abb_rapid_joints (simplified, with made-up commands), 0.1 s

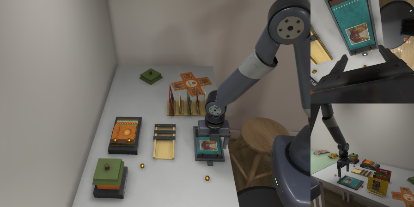R joints 10 38 112 0 30 75, 395 -60 72, -1 0 -100, -100 -10 1, 97. Torso joints 521. Base. Camera 475 604 869, 15 -74 -66, -99 -16 -5
MoveAbsJ [10.1,37.9,112.2,-0.4,30.3,74.7], v10, fine, tool0;
g_MoveTo 97.2;
Set_torso [521.2];
Set_base [0.0,0.0,0.0];

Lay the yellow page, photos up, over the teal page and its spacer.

MoveAbsJ [14.4,32.8,109.0,-1.2,39.8,71.5], v300, fine, tool0;
g_MoveTo 61.7;
